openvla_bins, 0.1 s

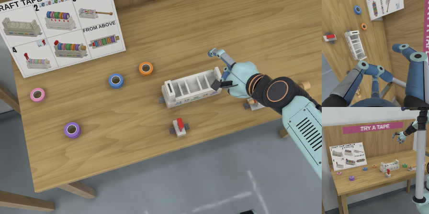R 162 -104 910, -43 -34 84, 47 -88 -12, 73, tips 0 28 102, 46 26 146, -46 26 146. Base. Camera 1189, 1 -34 -94

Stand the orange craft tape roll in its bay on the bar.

120 127 145 123 136 124 131 128 128 128 128 128 128 128 128 128 128 128 128
